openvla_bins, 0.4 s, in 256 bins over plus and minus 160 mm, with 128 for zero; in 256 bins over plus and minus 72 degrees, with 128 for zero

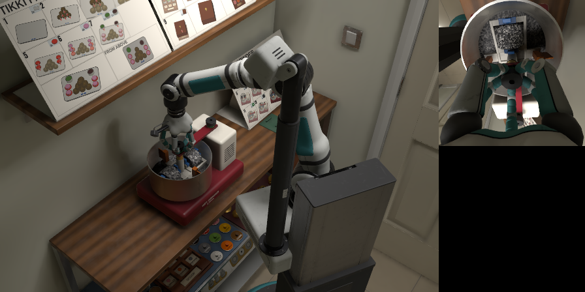R -142 0 1749, 0 74 68, 16 -67 73, 32, tips 0 -24 146, 23 -8 145, 15 19 146, -14 19 146, -24 -8 146. Base. Camera 2286, 0 -74 -68

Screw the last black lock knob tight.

128 128 128 128 187 182 27 128 128 128 128 128 128 128 128 128 128 128 128 128 128 128 128 128 128
